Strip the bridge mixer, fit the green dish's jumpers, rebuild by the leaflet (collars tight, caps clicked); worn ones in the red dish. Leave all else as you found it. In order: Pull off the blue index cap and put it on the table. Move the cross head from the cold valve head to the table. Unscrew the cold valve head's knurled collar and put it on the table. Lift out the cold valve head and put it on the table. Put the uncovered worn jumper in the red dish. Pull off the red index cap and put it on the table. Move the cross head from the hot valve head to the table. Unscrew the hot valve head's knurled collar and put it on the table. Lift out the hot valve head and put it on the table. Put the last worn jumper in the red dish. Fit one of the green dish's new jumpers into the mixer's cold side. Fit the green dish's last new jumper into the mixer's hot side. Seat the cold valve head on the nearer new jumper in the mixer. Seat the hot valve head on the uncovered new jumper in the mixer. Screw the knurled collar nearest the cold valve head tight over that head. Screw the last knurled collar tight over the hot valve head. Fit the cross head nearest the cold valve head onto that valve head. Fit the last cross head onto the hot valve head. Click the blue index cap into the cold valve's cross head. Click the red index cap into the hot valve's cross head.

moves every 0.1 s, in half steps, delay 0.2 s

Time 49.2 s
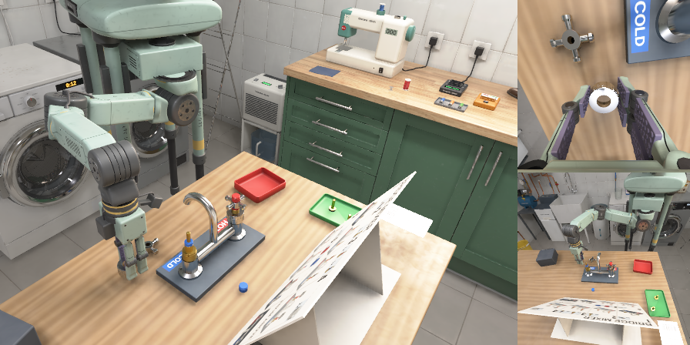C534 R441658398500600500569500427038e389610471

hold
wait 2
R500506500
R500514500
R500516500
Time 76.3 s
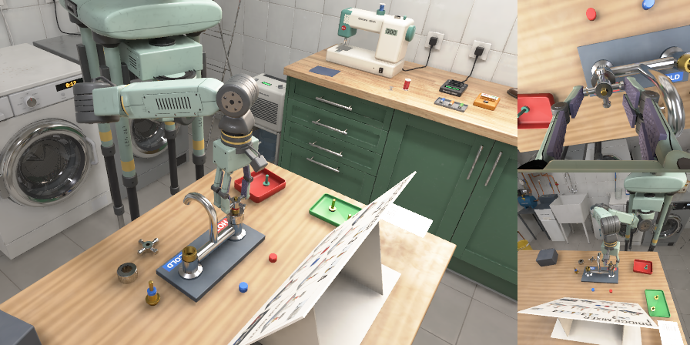C534 R494636431500600500427500432057e412598462

R525460508
R545488515e537498491
R565524520e545510482
R576550522
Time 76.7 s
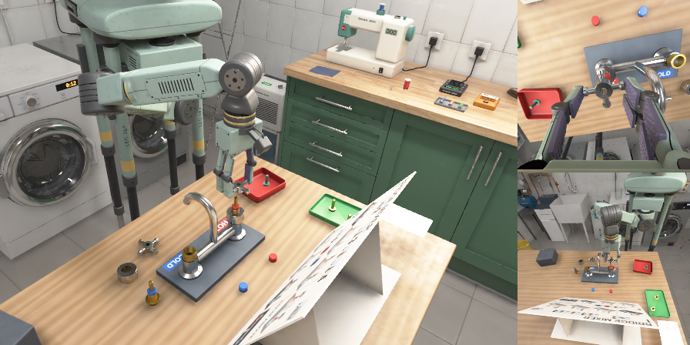C534 R496626431500600500427500432057e417593463

R572568523
R565580520500500498500
R558586518
R556586519
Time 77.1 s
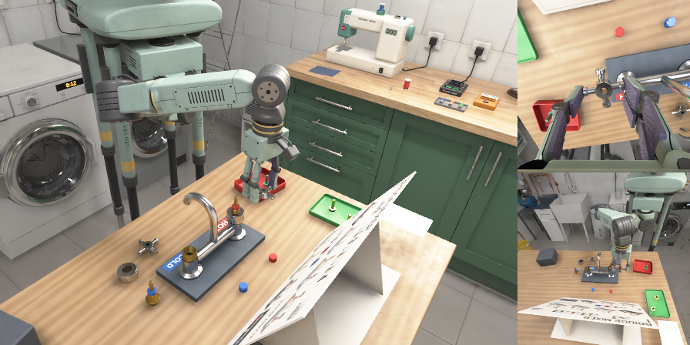C534 R511635436499600500427499432057e427596459

R550574516
R540558512
R529540509
R516524506
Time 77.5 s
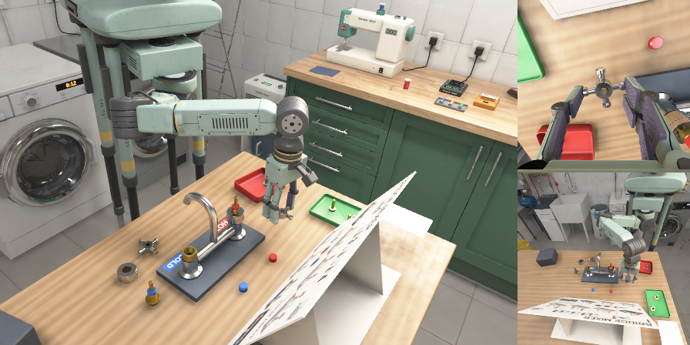C534 R523652440499600500426499432057e435603455

R507510502
hold
hold
hold
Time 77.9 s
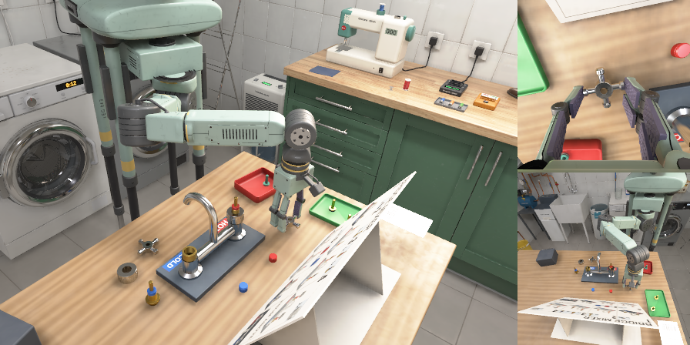C534 R527659441500600500426500432057e438606454

R500506500
R500514500500502500500
R500518500
R500516500
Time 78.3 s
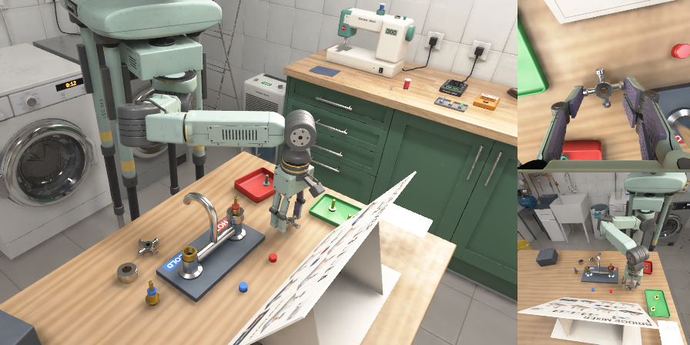C534 R527660441500600500426500432057e438606454

R500510500
R500506500501500498512
hold
R500500500500500500500
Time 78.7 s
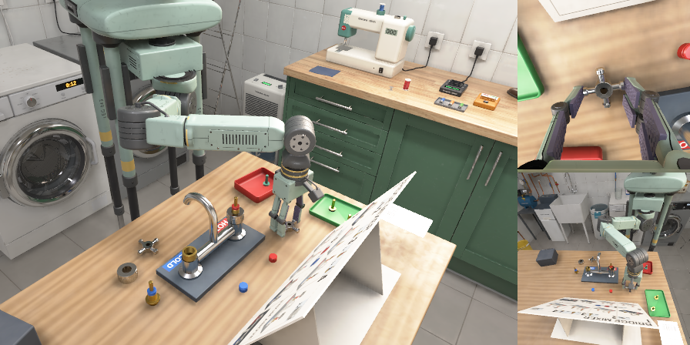C534 R527663441500600500426500433057e438607454

hold
hold
hold
R500486500
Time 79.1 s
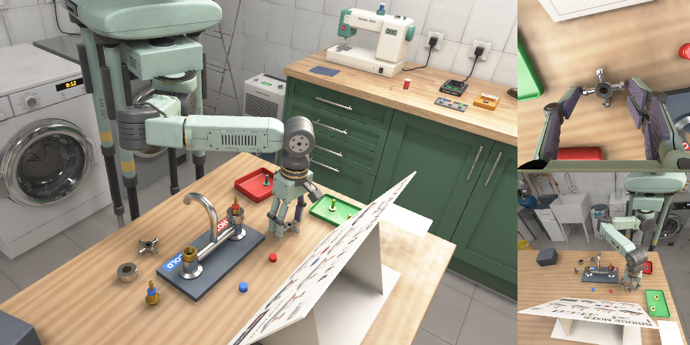C534 R527663441500600500426500433069e438608454

R498468500500504500483
R489448497500522500500
R477434491500542500500
R464424489500562500500
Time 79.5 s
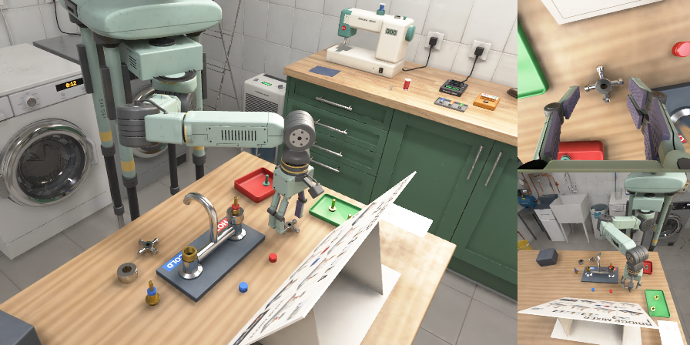C534 R527658441500600500424500435066e438606454

R453424485500578500500
R450428482500586500500e466468519
R449428480500592500500e467480515
R448434480500596500500e468470521
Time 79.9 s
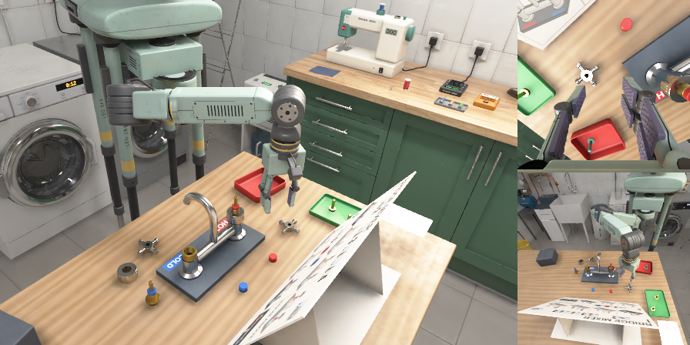C534 R517640438500600500401500488052e430595459

R446442481500598500500e467478517
R439462479500600500500e461488516
R436482475500598500500e455490518
R441494478500590500500e459502510
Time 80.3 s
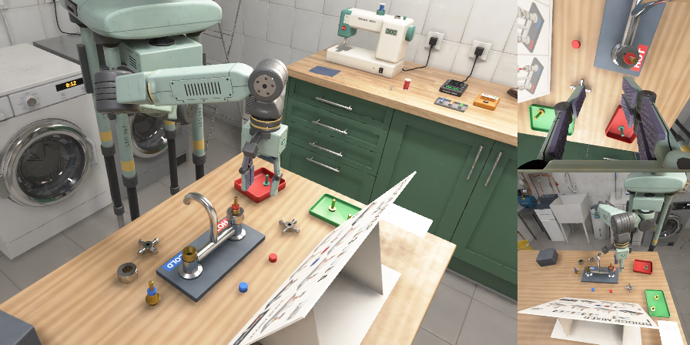C534 R507629434501600500413501550052e425591462

R452496483500584500500e468500510
R466500488502576500500
R480500493500564500500
R491498496500538500500
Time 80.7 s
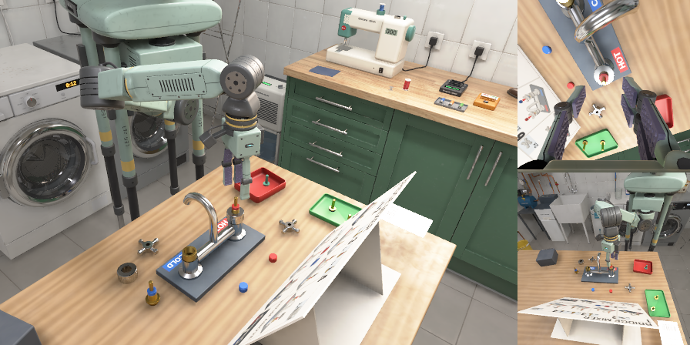C534 R495627430500600500463500593052e416590465

hold
hold
R500514500500500500500
R500528502
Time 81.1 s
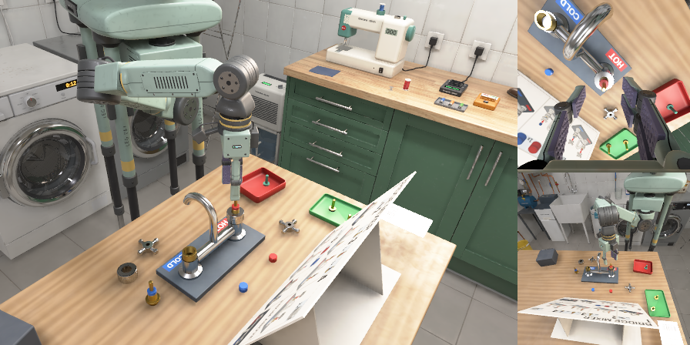C534 R493627429500600500485500599052e414588467

R500544500500502500500
R500554500
R500556500500502500500
R500550500500504500500
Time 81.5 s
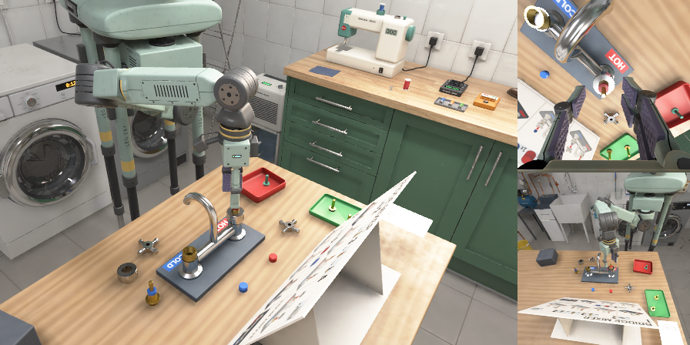C534 R493634429500600500486500599052e413590467

R498540500
R500530500
R500520500500502500500
R500514500
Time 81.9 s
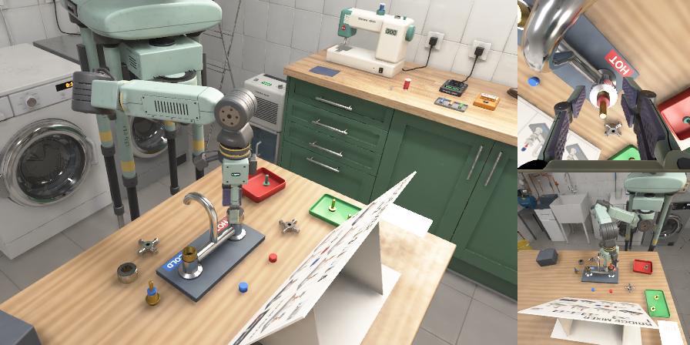C534 R493645429500600500488500599052e411594465

hold
R500502500
R500500500500500500477
hold
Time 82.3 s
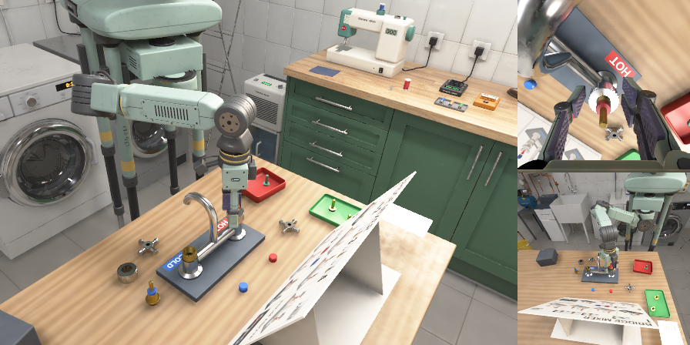C534 R493647429500600500489500599052e411595465

hold
hold
hold
hold
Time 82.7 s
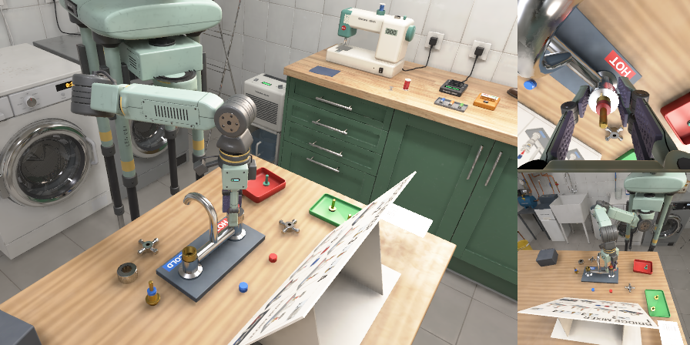C534 R493647429500600500489500599039e410595465

hold
hold
hold
hold
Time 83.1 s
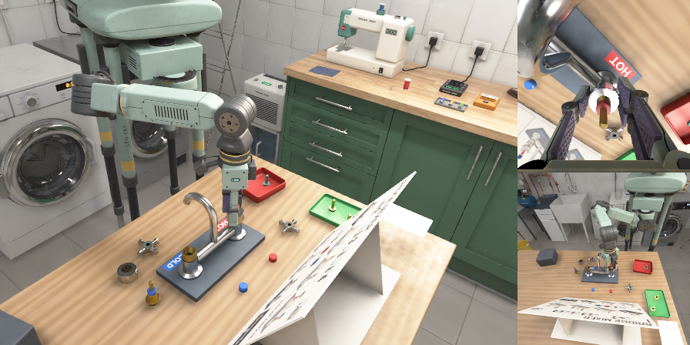C534 R493647429500600500489500599039e410595465

R501500498500452500500e501522489
R503500495500406500500
R505498495500388500500
R505498495500388502500
R505498497500386502500
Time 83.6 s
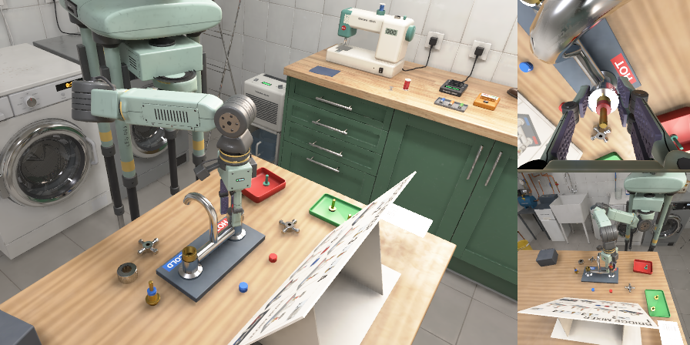C534 R493647428500600500447500585038e411600462

R507498496500386502500
R508498498500386502500
R508498500500386502500e509508494
R506498500500388502500e507502496
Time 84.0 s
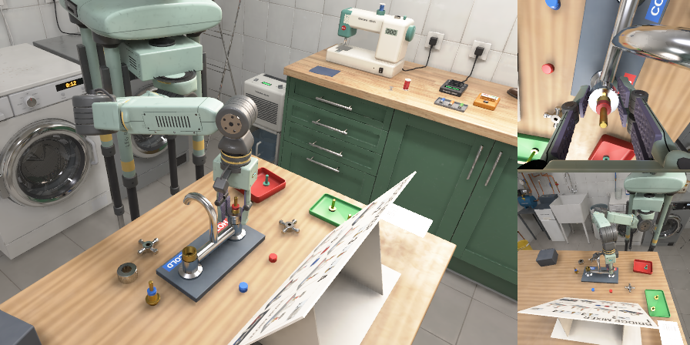C534 R495647428500600500401500517038e412606459

R507498502500386502500
R507498502499388502500e506492500
R505498505499388502500
R505498505499388502500e504500499
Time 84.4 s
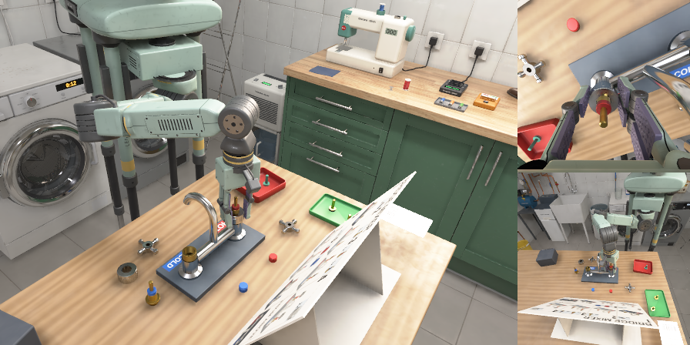C534 R496647428501600500416501445038e413608458

R503498505499388502500e503488503
R501498506499386502500
R501498506499388502500e500494502
R500498506499388502500e497488505
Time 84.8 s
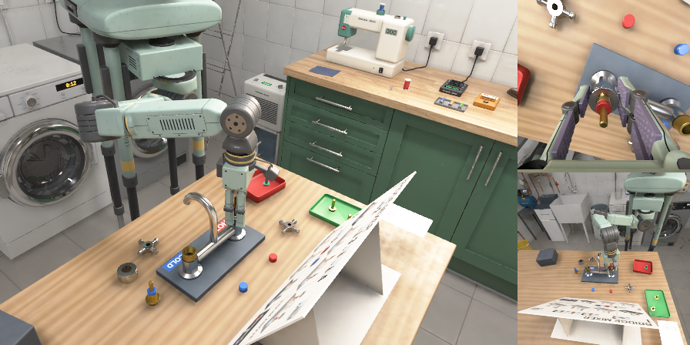C534 R496646429501600501486501401038e413606459

R499498504498386500500
R497498505498386500500e493496504
R497498503498388500500e497494503
R497498503500386500500e494502501
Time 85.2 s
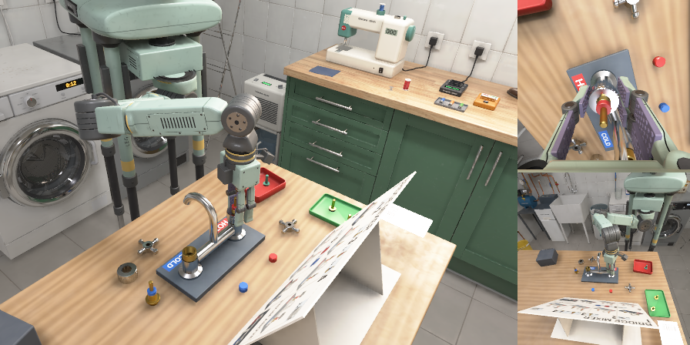C534 R496646430500600501565501424038e413607459

R494498501500386502500e495494503
R496498499500386502500
R496498499500388502500e497496503
R495498497499386502500e497490505
